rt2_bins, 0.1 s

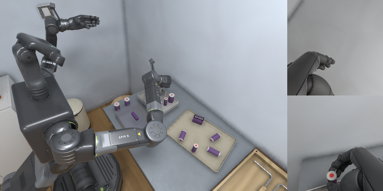R 687 -29 155, 31 54 -78, 86 -51 -1, 16, tips 15 31 124, 24 62 125, 6 61 125, -10 42 56, -22 42 51. L 438 344 471, 62 -78 -12, -79 -62 -4, 96, tips 15 12 123, 21 -106 124, 4 -106 125, -13 -107 122, -28 -104 102. Base. Camera 118 -588 823, 42 56 -71, 80 -59 0

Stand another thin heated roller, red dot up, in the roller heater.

0 128 128 128 128 128 128 252 128 128 128 128 128 128 128 128 128 128 128 128 128 128 128 128 128 128 128 128 128 0 128 128 128 128 128 128 128 128 128 128 128 128 128 128 128 128 128 128
